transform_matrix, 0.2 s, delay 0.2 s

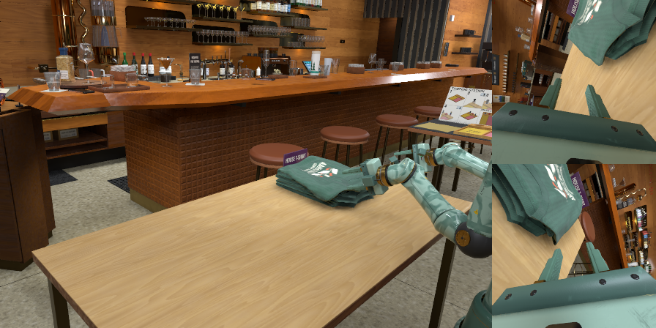R 539 -228 149, 94 2 -33, 33 -18 93, 46. L 526 153 157, 93 2 -35, -35 -17 -92, 46. Base. Camera -149 1279 597, 69 -66 -30, -68 -73 3
right matrix: 0.038 0.332 0.942 0.539 0.984 -0.178 0.023 -0.228 0.176 0.926 -0.333 0.149; gripper: 0.046
left matrix: 0.078 -0.347 0.935 0.526 -0.985 -0.169 0.020 0.153 0.151 -0.923 -0.355 0.157; gripper: 0.046
base: 0.000 0.000 0.000

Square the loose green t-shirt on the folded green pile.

right matrix: 0.059 0.306 0.950 0.553 0.968 -0.252 0.021 -0.226 0.246 0.918 -0.311 0.113
left matrix: 0.102 -0.316 0.943 0.537 -0.968 -0.252 0.021 0.124 0.231 -0.915 -0.331 0.120
